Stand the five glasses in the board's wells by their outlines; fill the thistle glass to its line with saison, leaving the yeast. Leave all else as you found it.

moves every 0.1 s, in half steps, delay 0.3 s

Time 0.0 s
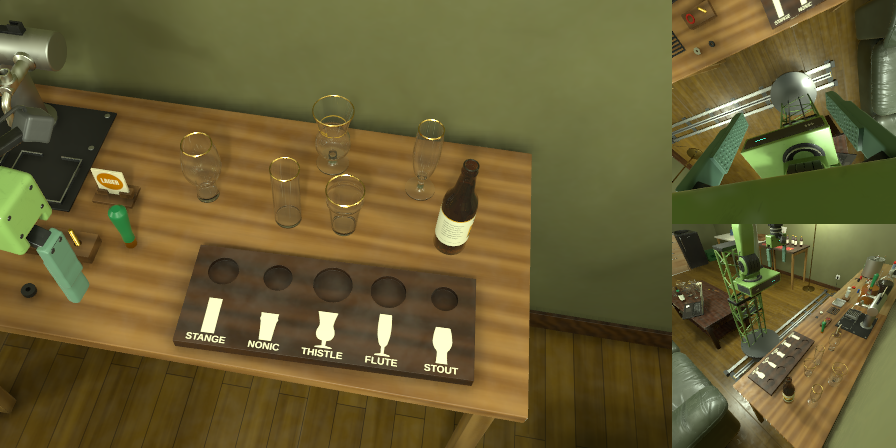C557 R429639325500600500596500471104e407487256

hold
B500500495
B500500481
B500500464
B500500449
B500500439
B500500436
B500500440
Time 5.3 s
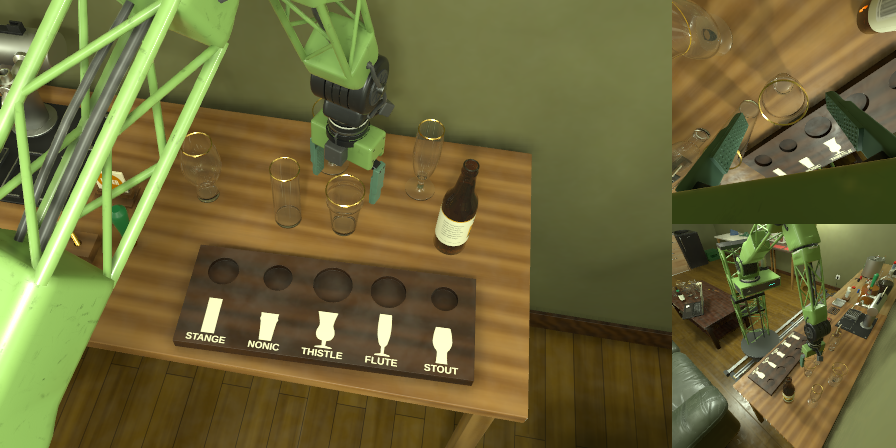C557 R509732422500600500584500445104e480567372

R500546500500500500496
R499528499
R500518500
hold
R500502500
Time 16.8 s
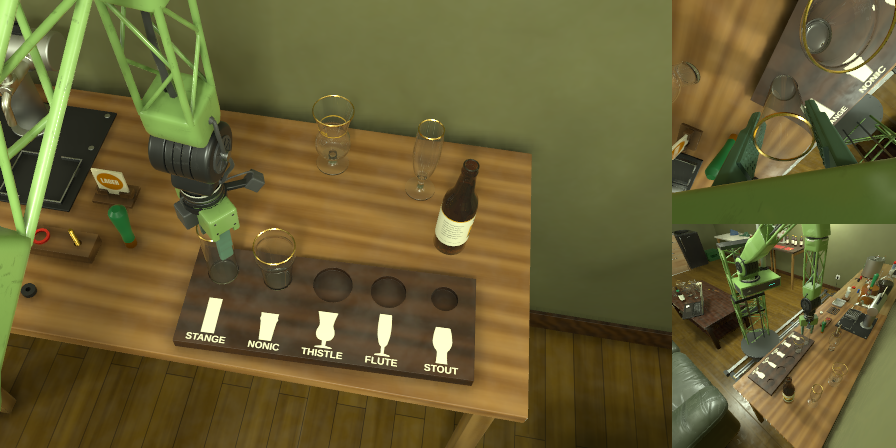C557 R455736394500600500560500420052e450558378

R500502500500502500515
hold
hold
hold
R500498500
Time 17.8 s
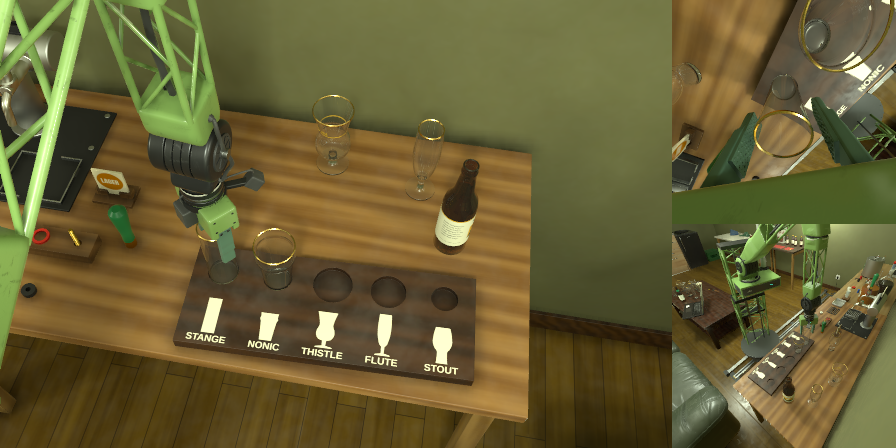C557 R455734394500600500560500420067e450557377

R495410517499500501511
R488440547
R480476575500500500510
R476506594
R475518595500500500510
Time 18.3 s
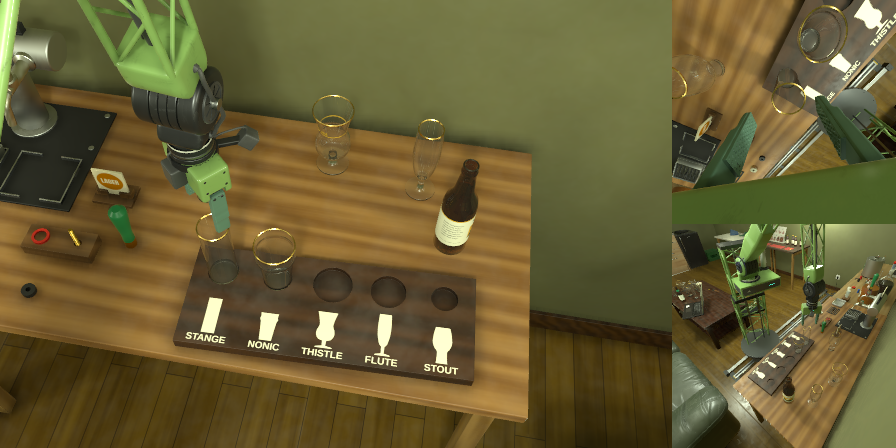C557 R454711397500600500560501420078e445539363

R476522594
R476522594500500500510
R476524591
R476526588
R480528570
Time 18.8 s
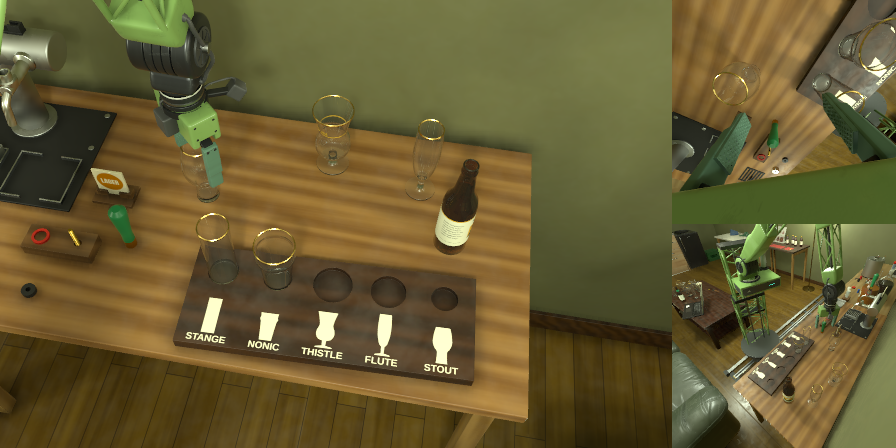C557 R448714422500600500560500420098e438545371

R487528546
R495518523
hold
hold
hold
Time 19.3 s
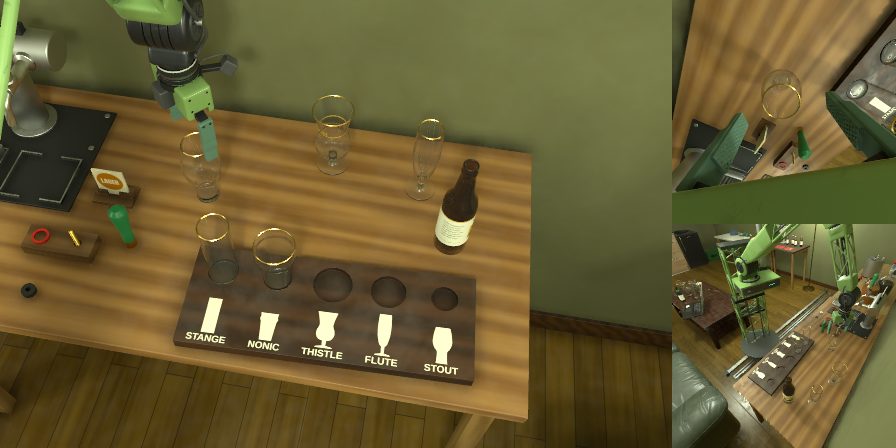C557 R443720441500600499560500420104e433557382

R497522500
R496546499500500500493
R499568499
R500578500500500500490
R500576500
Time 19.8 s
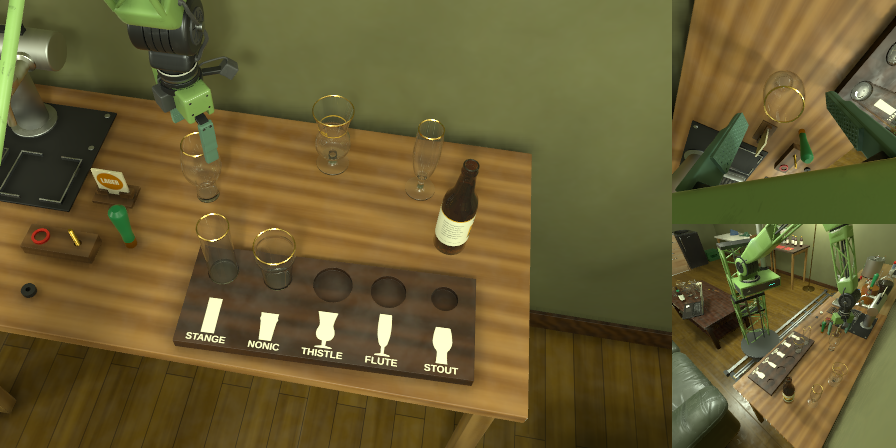C557 R443724441500600500560500420103e433559383

R500566500
R500546497
R500526500
R500510500
R500502500500500500497
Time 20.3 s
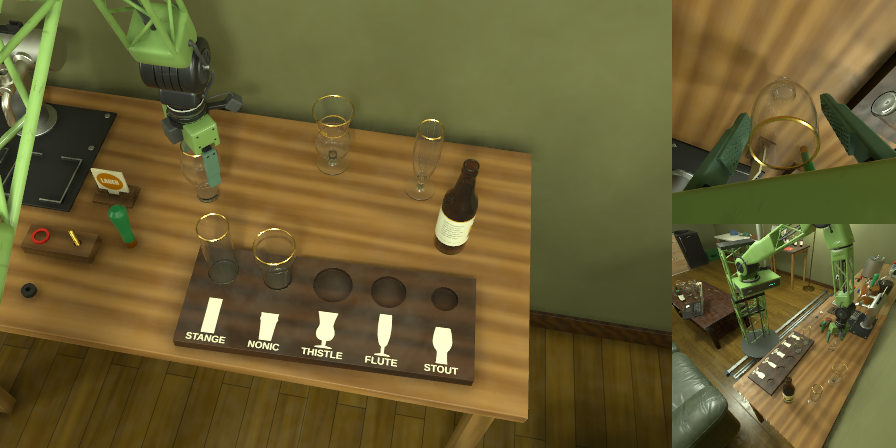C557 R443743441500600500560500420090e434574392

R500498500500500500477
hold
hold
hold
hold
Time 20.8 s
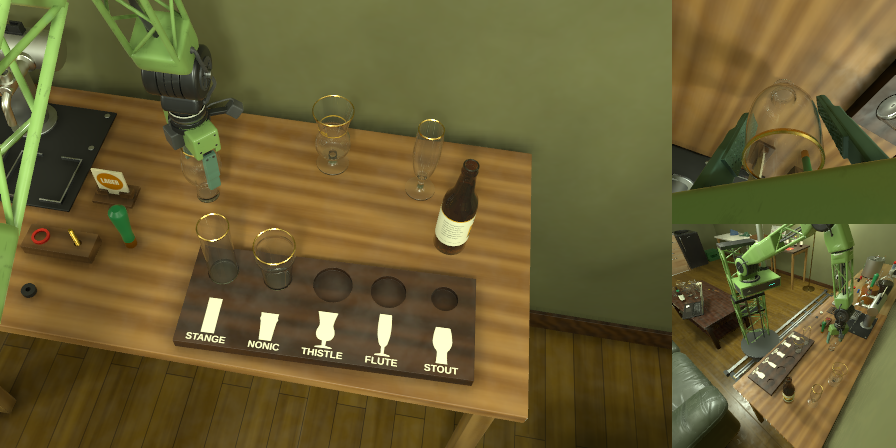C557 R443745441500600500560500420074e435576394

hold
R500486500500500500490
R503472500
R515452493
R532442481
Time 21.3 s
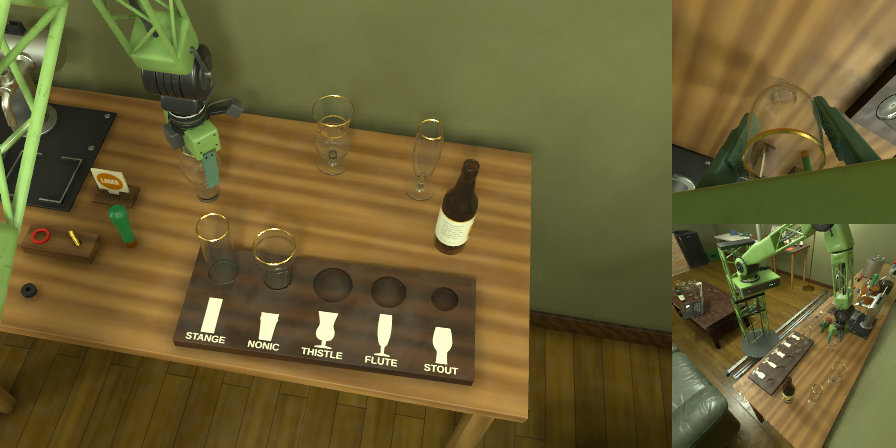C557 R443745441500600500560500420073e435576394

R559452468
R578472456
R590490453
R590496450
R591500451
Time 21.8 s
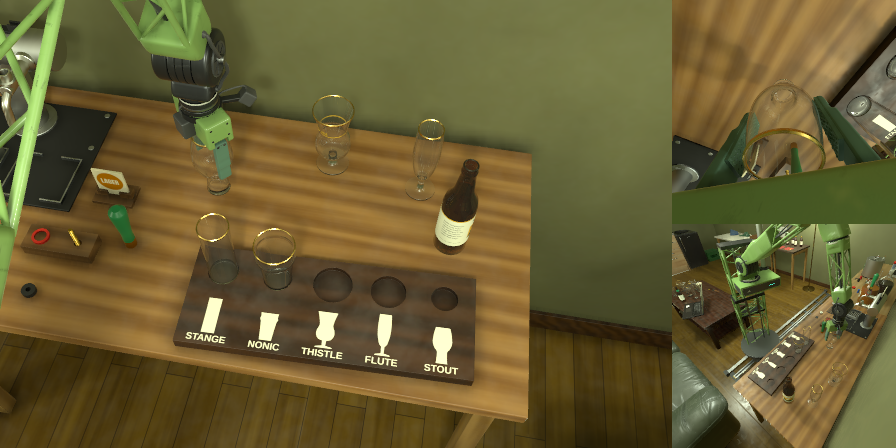C557 R452733435500600500560500420073e439567387

R591500451
R591498449
R591498451
R591500452
R590500450
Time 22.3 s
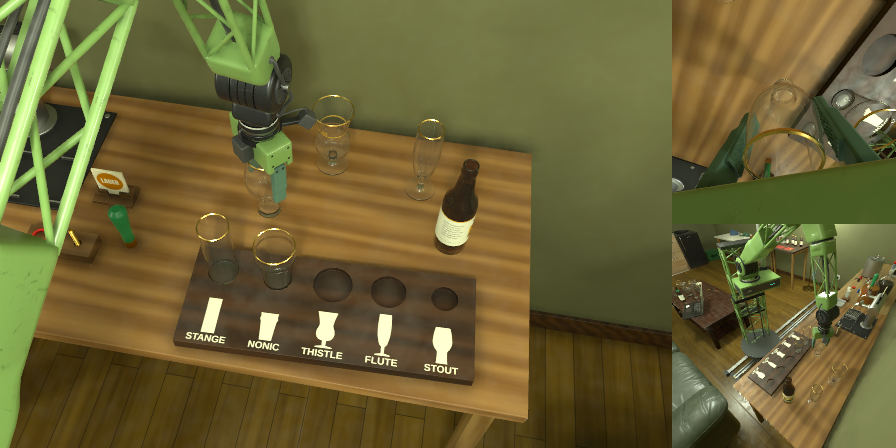C557 R477732422500600500560500420073e458564379

R590498450
R590498453
R590498453
R590498450
R590500450
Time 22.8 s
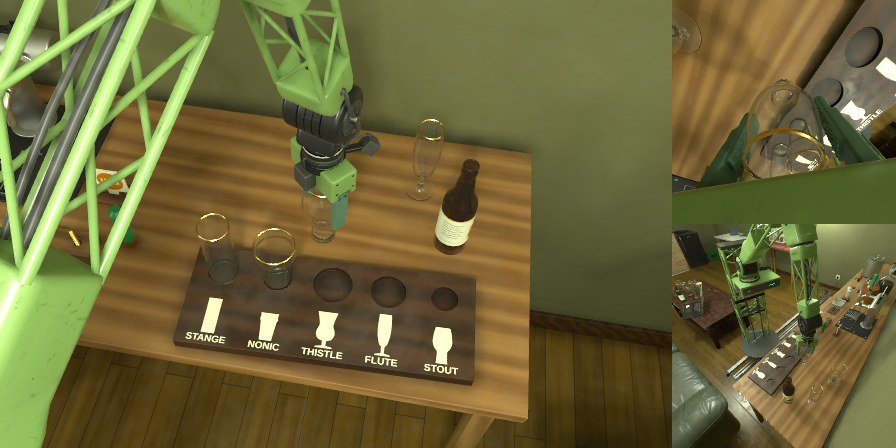C557 R502732409500600500560500420073e477563370

R591500452500498500500
R591498452
R591498452
R590502450
R587504453
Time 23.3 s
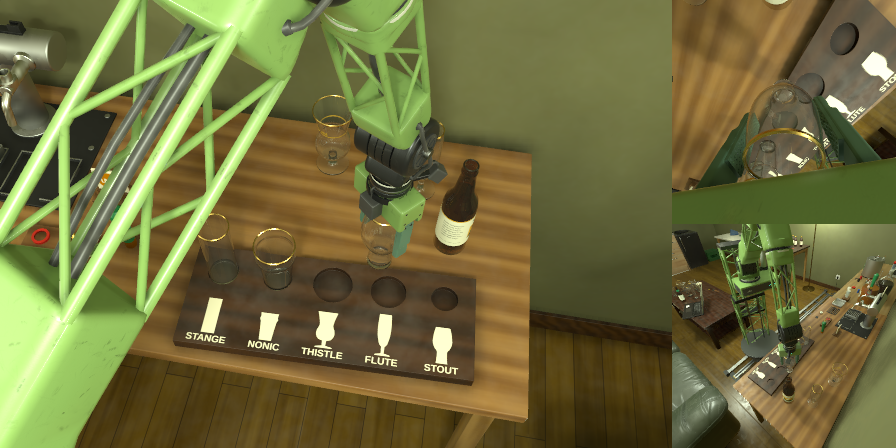C557 R526732395499600500560500420073e496564359

R574508460
R555514469
R534518482
R518518490
R507512496
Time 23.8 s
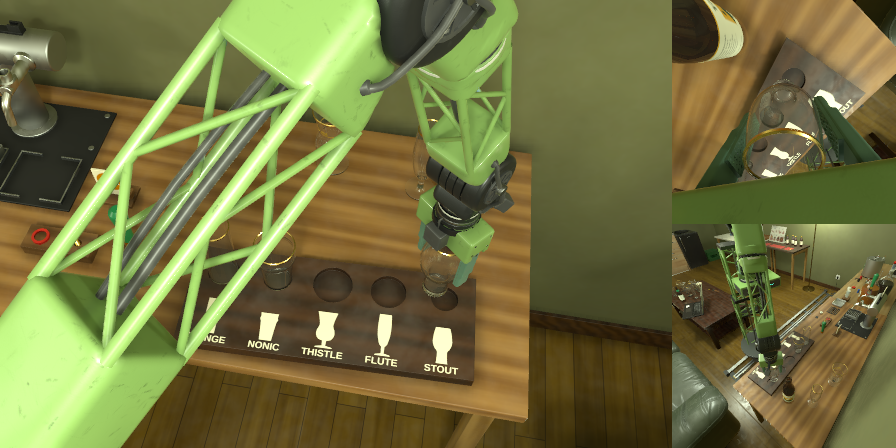C557 R549734383499600500560500420073e511566347

hold
hold
hold
hold
R497504500
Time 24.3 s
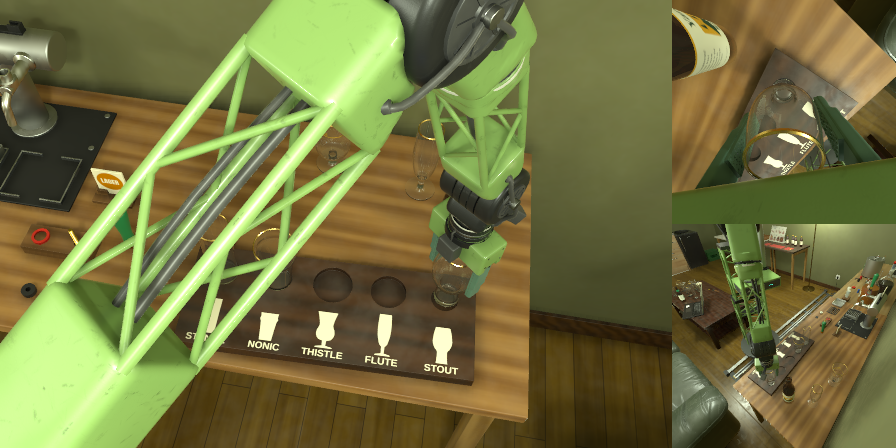C557 R552737381500600500560500420073e516570346

R496508499
R499510499
R500508500
R500508500
R500508500
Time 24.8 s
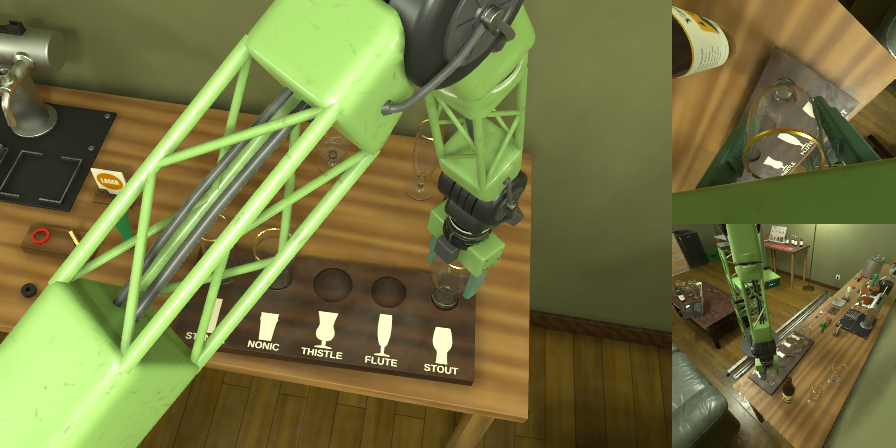C557 R552739381500600500560500420073e516571346

R500508500
R500508500
hold
hold
R500500500
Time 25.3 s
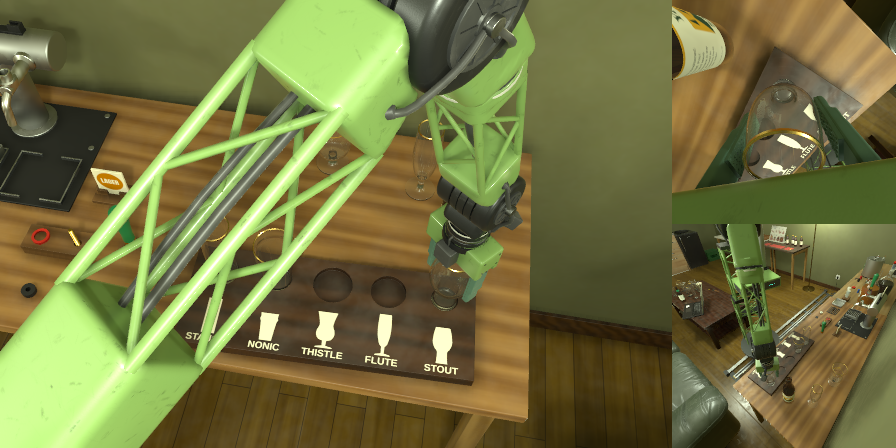C557 R552741381500600500560500420073e517573347

hold
R500502500500500500514
hold
hold
hold
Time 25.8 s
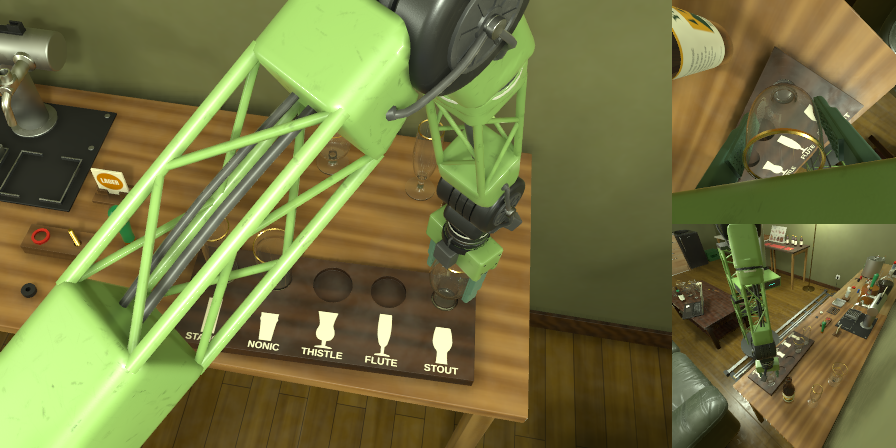C557 R552741381500600500560500420073e517573347

R500496500
R500480500
R500458500
R499430499
R500410500
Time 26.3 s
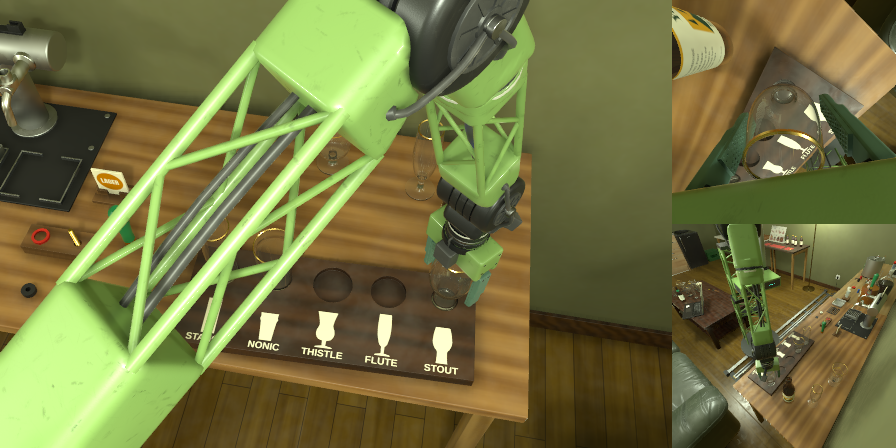C557 R552741381500600500560500420087e517573347

R500400500
R500402506
R498412526
R497424550
R494446575
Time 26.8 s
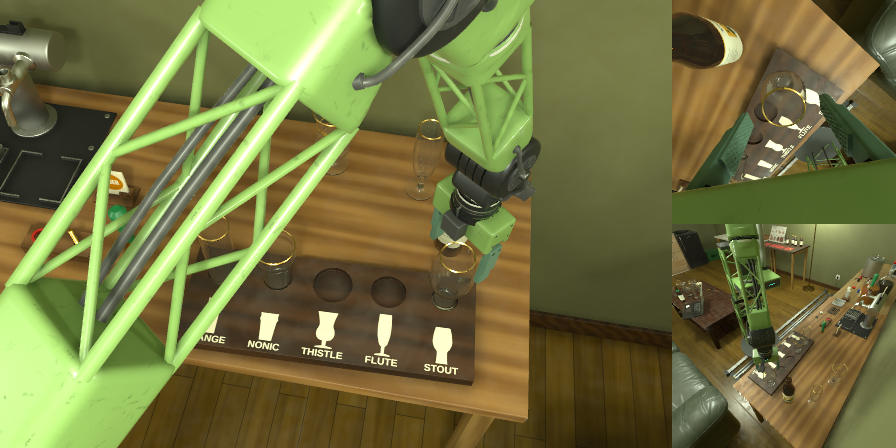C557 R552719381500600500560500420087e510558341

R493468591500500500497
R492480598
R492482598
R492482598
R493482599
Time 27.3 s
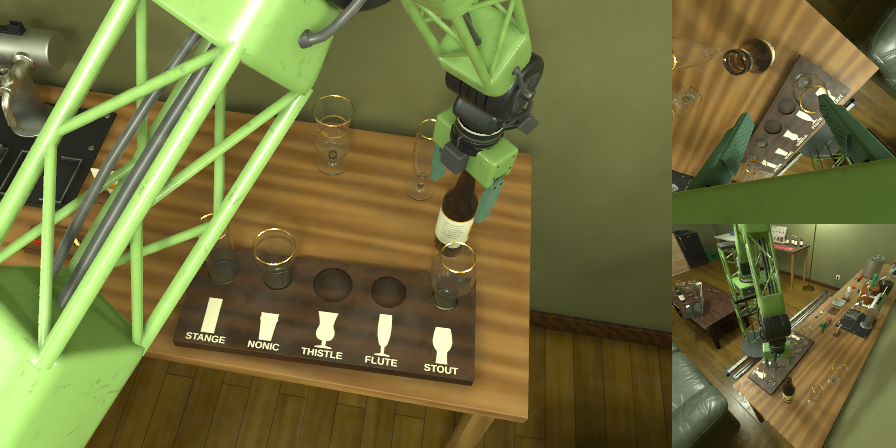C557 R551703399500600500560500420084e501551343

R494482599
R492486598501500499497
R493500596
R493520591
R497552572
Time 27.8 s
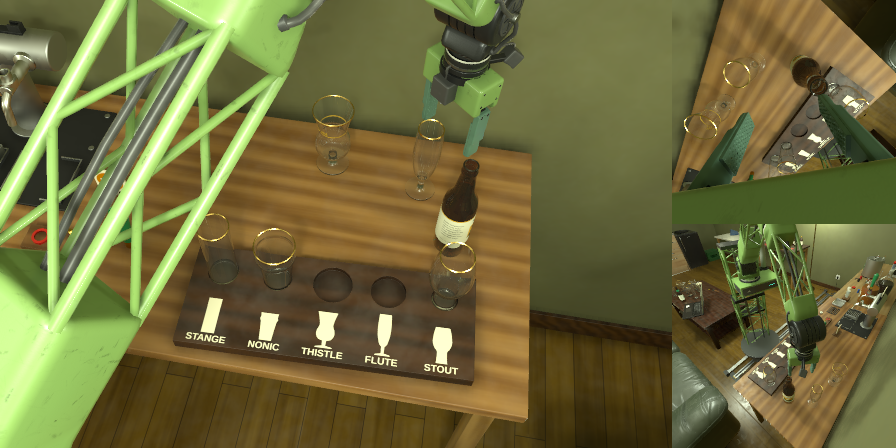C557 R549698426500600499560500420084e495559355

R497574550
R498570526
R499552507
R500524500
hold
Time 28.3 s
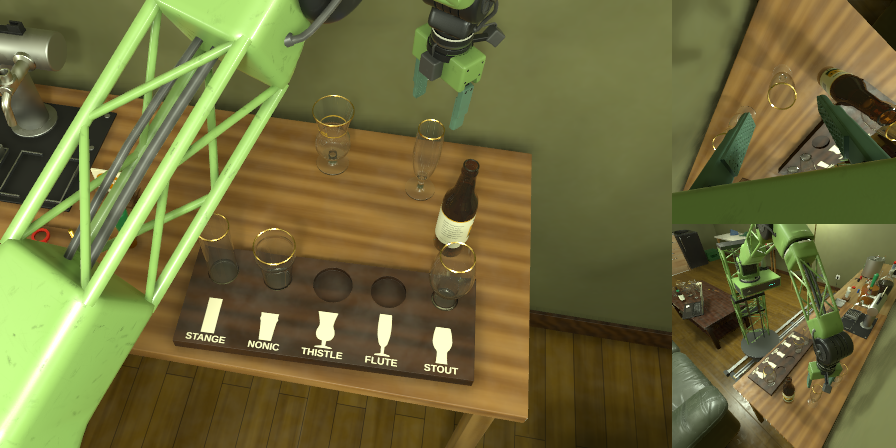C557 R547710445500600499560500420081e495575368

R500502500
hold
R501504499
R500518497
R499538496500502500492
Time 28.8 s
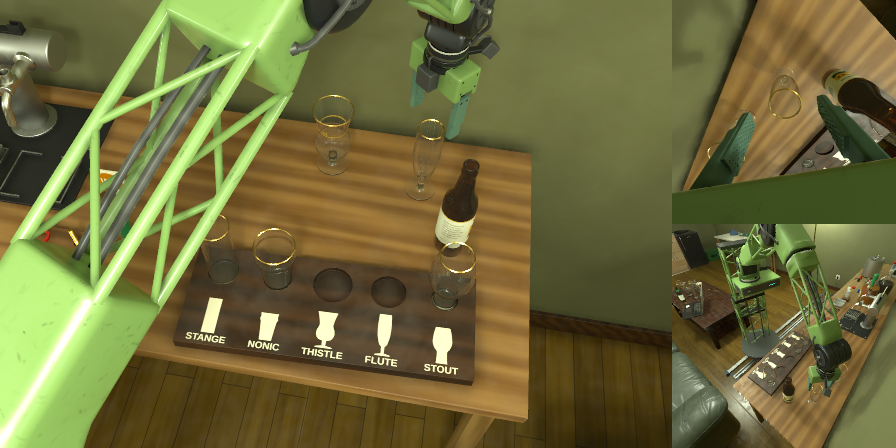C557 R547715445500600500560500420081e495580371

R500562497
R501574499500500500487
R500572500
R500558500500500500496
R500540500
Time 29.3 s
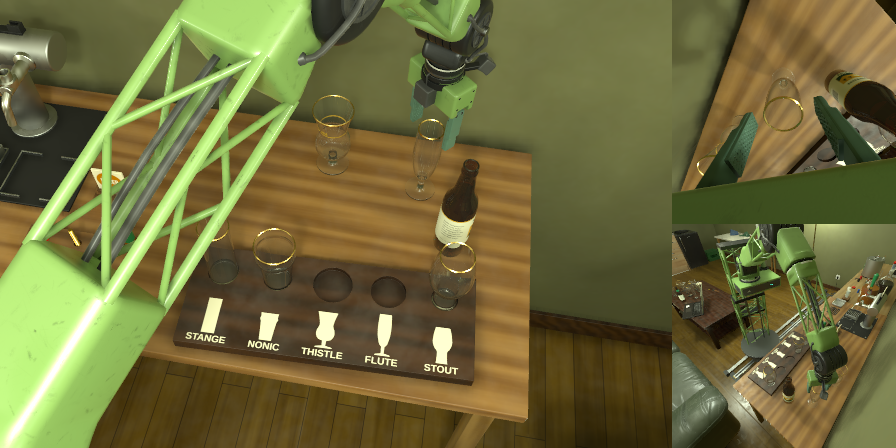C557 R547725445500600500560500420071e497584372

R500524500
hold
hold
R500500500500500500479
hold
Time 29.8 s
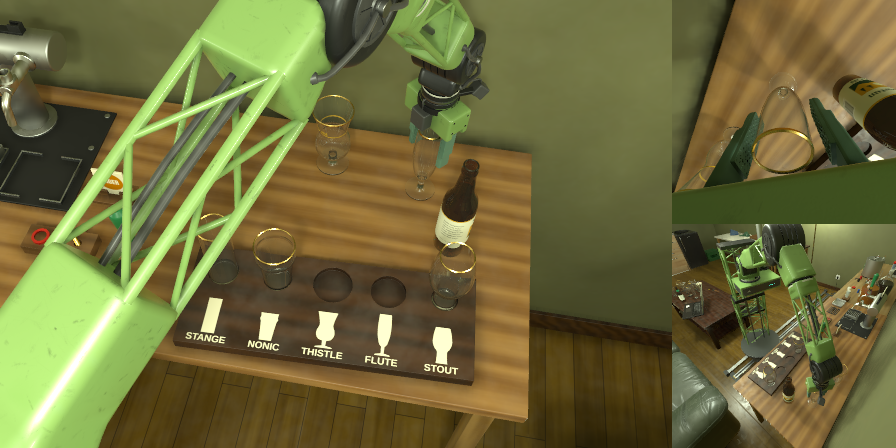C557 R547737445500600500560500420062e499594376

hold
hold
hold
hold
R500488500500500500490
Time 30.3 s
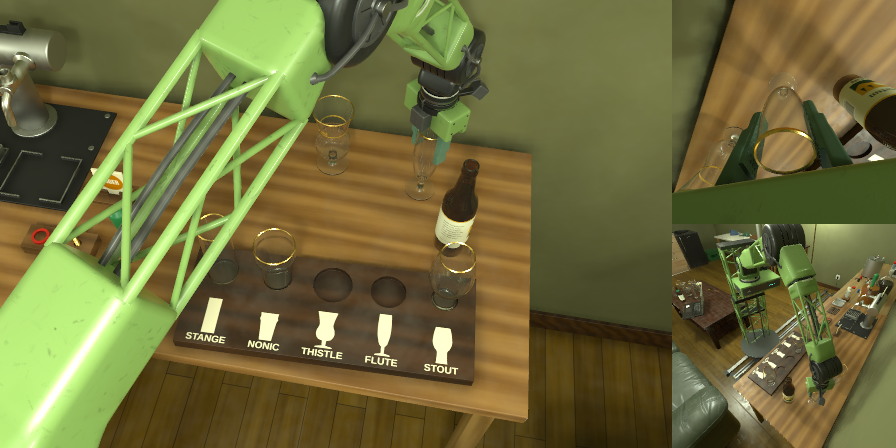C557 R547737445500600500560500420048e499594376

R499472499
R490452487
R480440472
R464450448
R451472430
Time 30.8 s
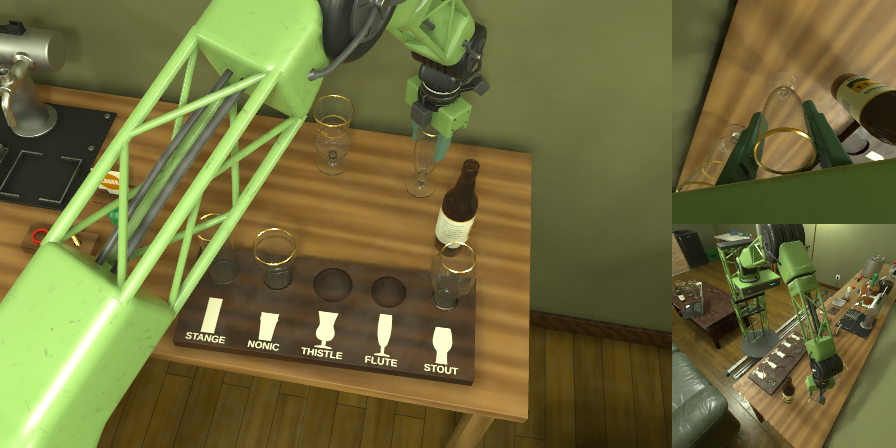C557 R547733444500600500560500420048e499592375

R443488421
R443494418
R447498413
R456500410
R468498406
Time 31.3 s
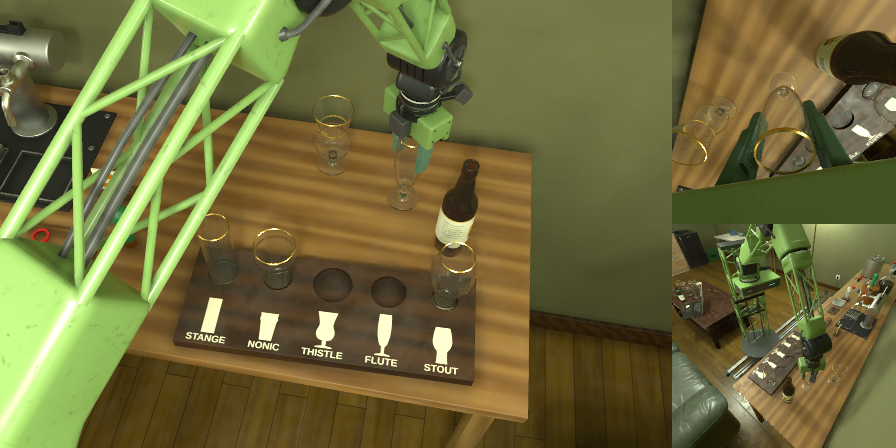C557 R535724428501600500560500420048e493573368

R482498403
R498500401
R508502402
R511508419
R510514438
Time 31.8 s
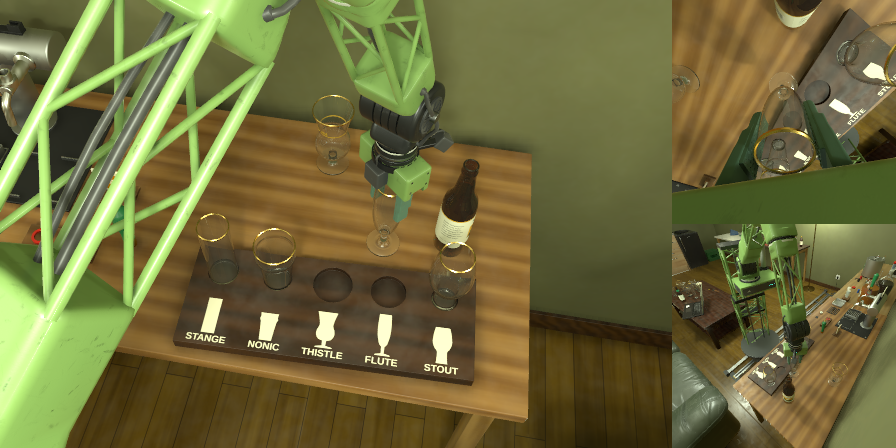C557 R526724402500600500560500420048e492560359

R506520462
R502520480
R501512493
R501502499500498500500
hold
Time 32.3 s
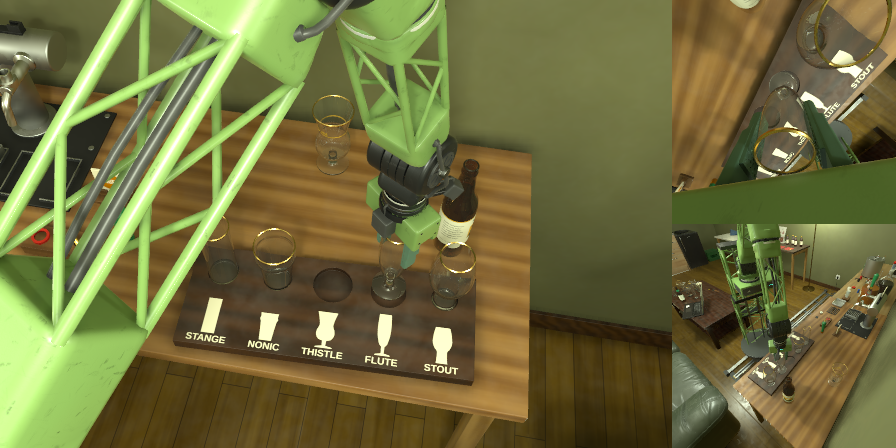C557 R528728385500600500560500420048e499557351

hold
R499500501
R500504500
R499508499
R499510499
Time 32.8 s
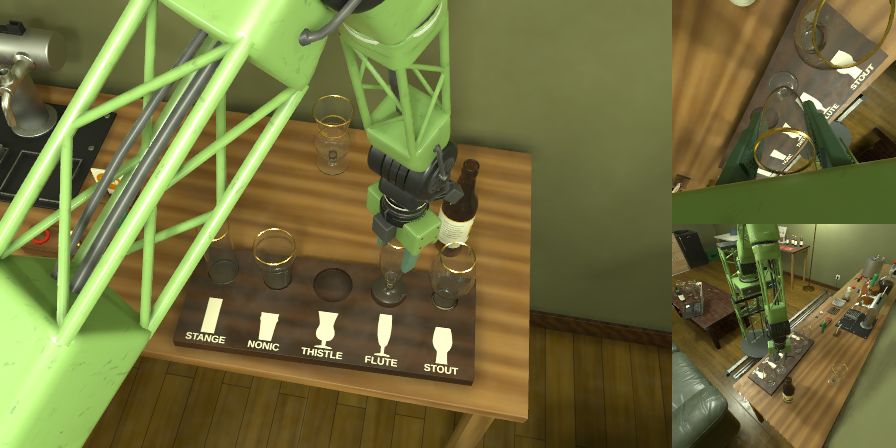C557 R528729384500600500560500420048e500558351

R499510499
R500510500
R500510500
R500508500
R500508500
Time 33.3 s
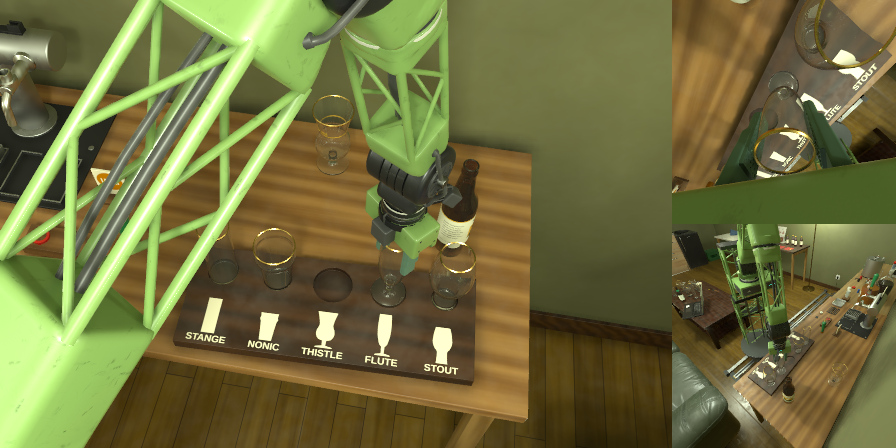C557 R528731384500600500560500420048e500560352

R500506500
hold
R500498500
hold
hold
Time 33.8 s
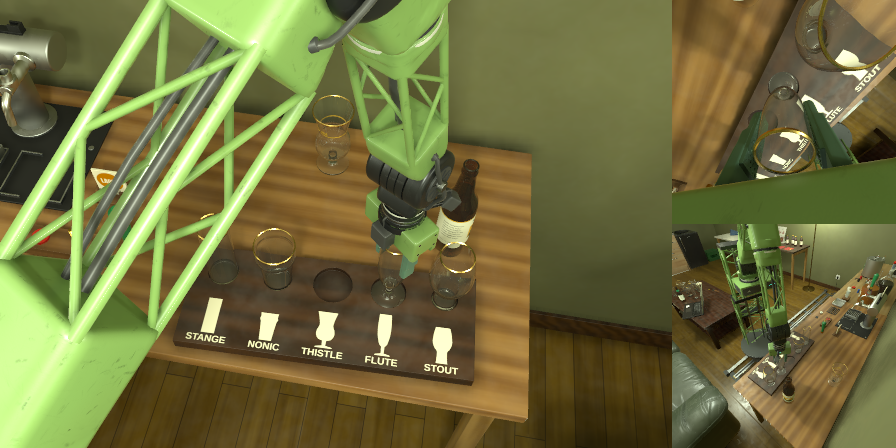C557 R528733384500600500560500420048e501562353

hold
hold
R500500500
R500500500500500500515
hold
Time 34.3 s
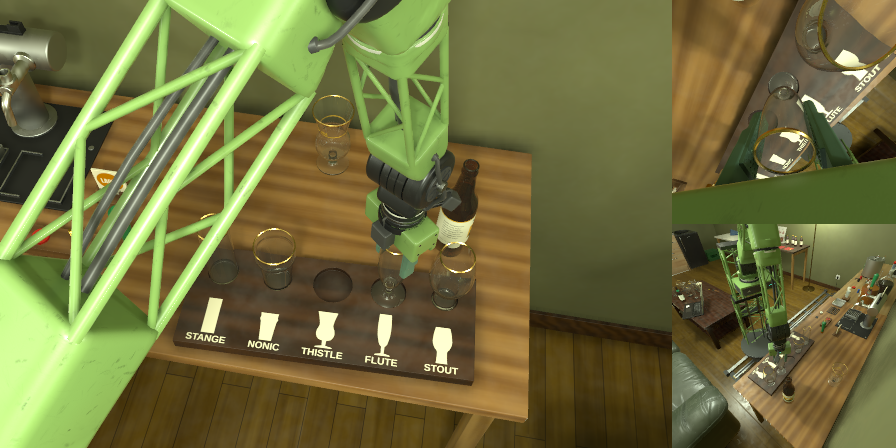C557 R528733384500600500560500420048e501562353

hold
hold
R500492500
R500474500
R500448500
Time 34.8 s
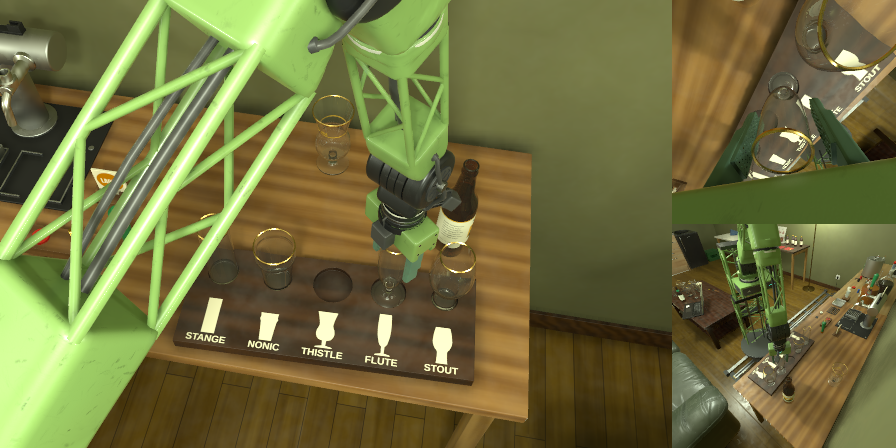C557 R528733384500600500560500420063e501562353

R500422500
R499404501
R497400503500502500500
R493412519500504500506
R484440551499512501500
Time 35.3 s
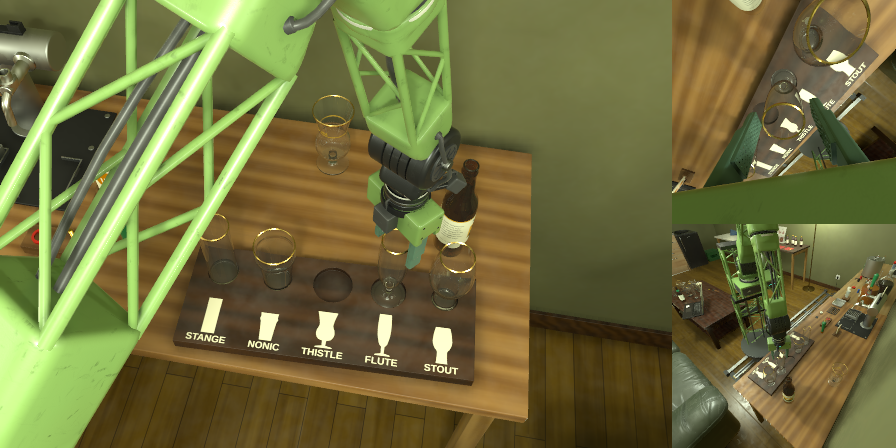C557 R528720384500600500560500420063e497554348

R476474580499520501512
R471502594500524500500
R469516595500526500506
R471522597500528500500
R471524597500532500506
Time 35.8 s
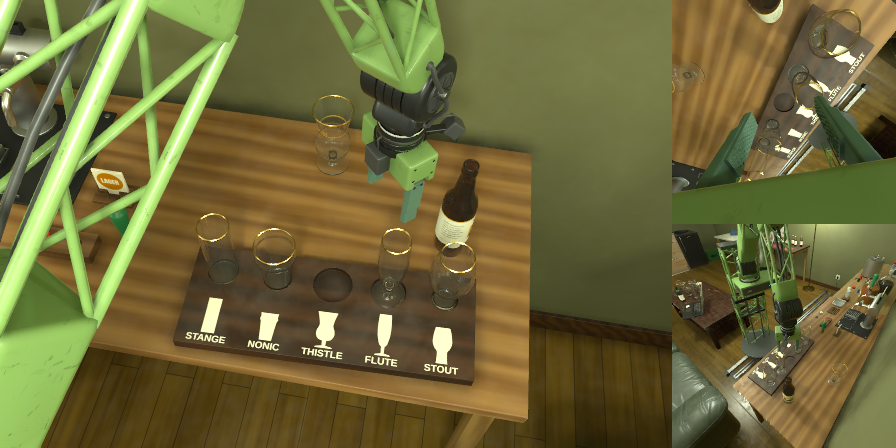C557 R524703397500600500551500414075e487543345

R469522595500534500500
R468520597501534499506
R469522595501532499500
R471520594501532499506
R471522597501530501500
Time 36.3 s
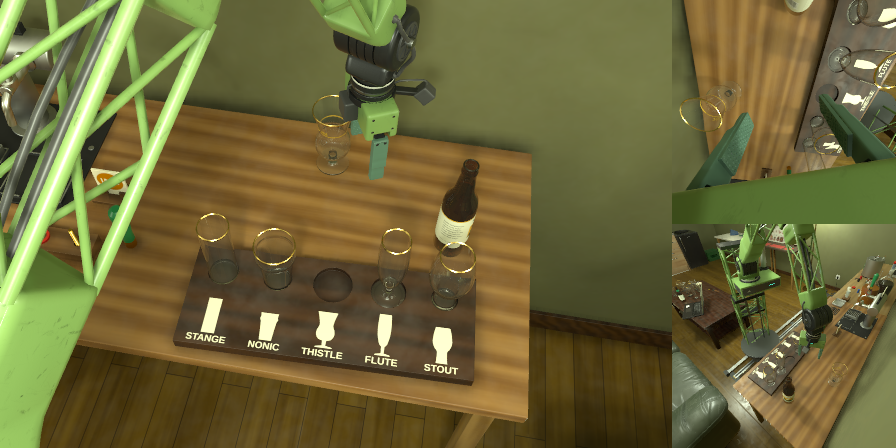C557 R516709423500600499524499403089e480554361

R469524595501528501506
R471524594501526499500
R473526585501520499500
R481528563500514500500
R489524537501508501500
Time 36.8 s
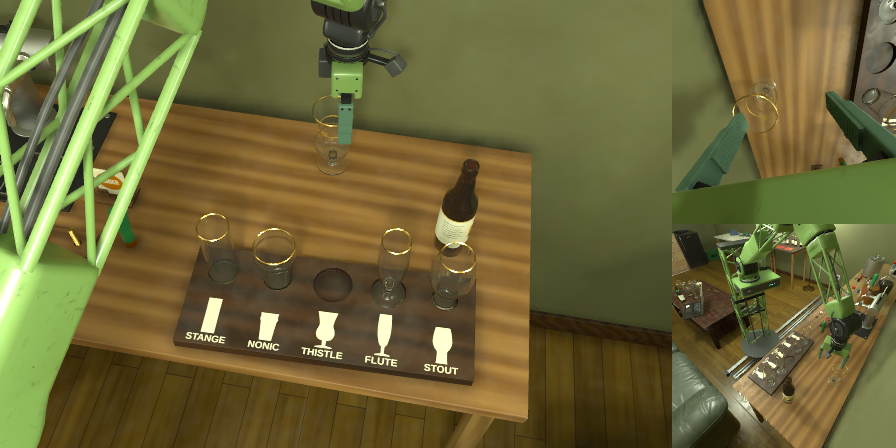C557 R508715449500600499495499400104e473568376

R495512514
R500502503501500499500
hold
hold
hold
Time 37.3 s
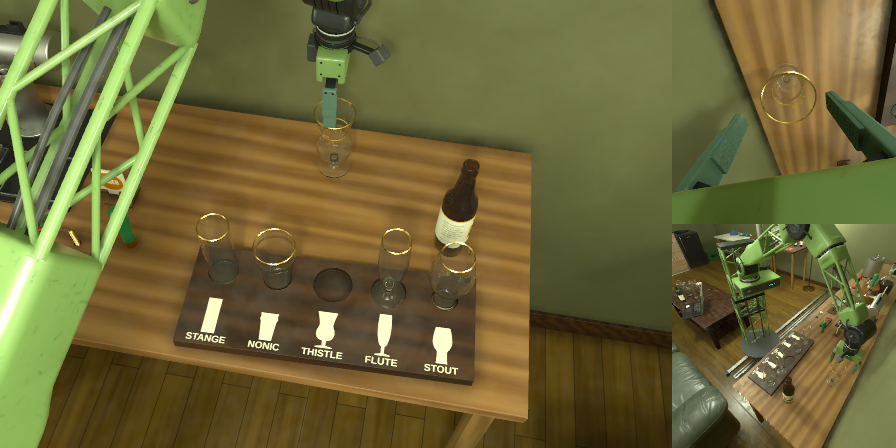C557 R504720461500600499486499401104e470578384

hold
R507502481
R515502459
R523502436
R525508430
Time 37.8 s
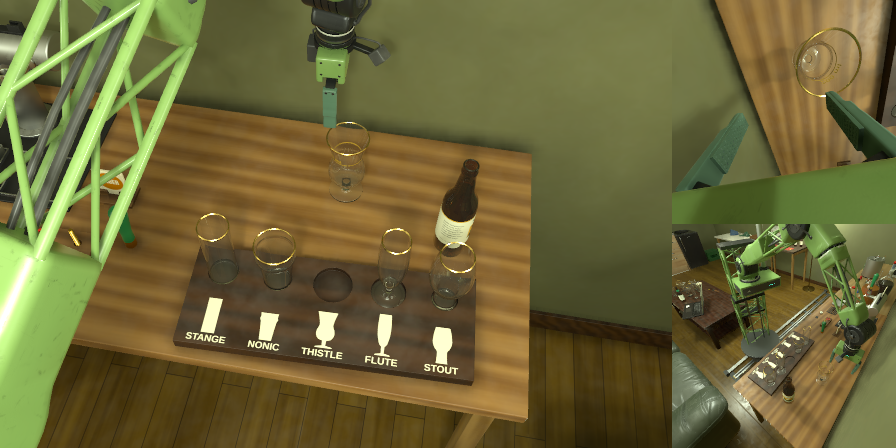C557 R504720461500600500486500401104e470578384

R520532444
R511558466500500500490
R503568486
R501560496499500501488
R501540501
